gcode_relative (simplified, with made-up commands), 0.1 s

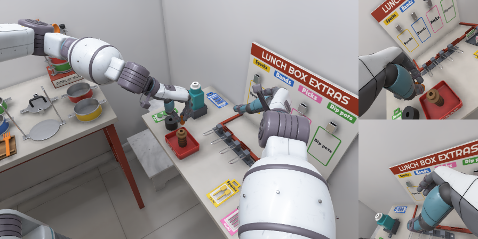R 737 82 1084, -11 81 -57, 99 14 0, 84, tips 21 6 153, 30 110 155, 6 110 155. L 566 262 940, 10 -1 -99, -99 3 -10, 2, tips 22 -46 153, 30 -69 154, 5 -68 154. Base. Camera 348 -366 1576, 23 68 -70, 92 -38 -7

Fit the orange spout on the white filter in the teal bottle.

T1 G91 G1 X0.0 Y0.0 Z0.0 A0.0 B0.0 C0.0 S83.6
T2 G91 G1 X12.9 Y14.0 Z12.3 A0.0 B0.0 C0.0 S0.0
